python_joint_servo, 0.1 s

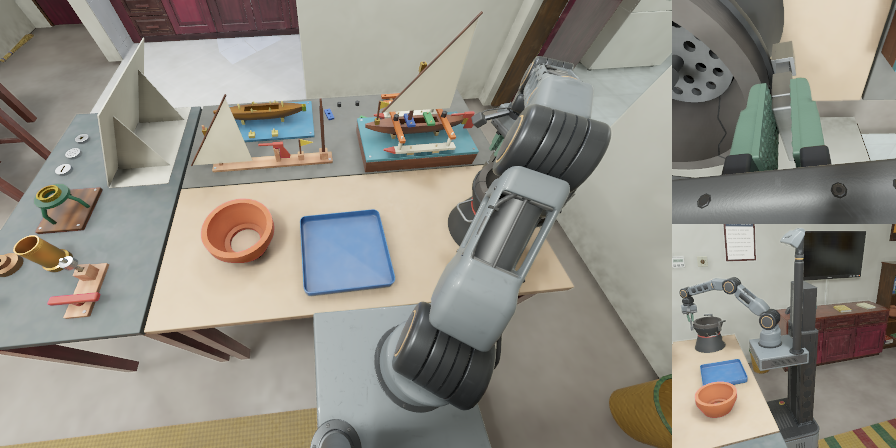R joints 34 44 63 0 72 46, 539 -328 230, 0 0 -100, 98 18 0, 13. Torso joints 483. Base. Head -5 57. Camera 10 151 739, 54 -4 -84, -8 -100 -1
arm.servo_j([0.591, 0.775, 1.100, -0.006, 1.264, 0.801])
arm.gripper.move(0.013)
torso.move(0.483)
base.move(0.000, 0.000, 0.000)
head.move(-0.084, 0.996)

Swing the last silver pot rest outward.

arm.servo_j([0.591, 0.784, 1.124, -0.007, 1.228, 0.801])
arm.gripper.move(0.000)
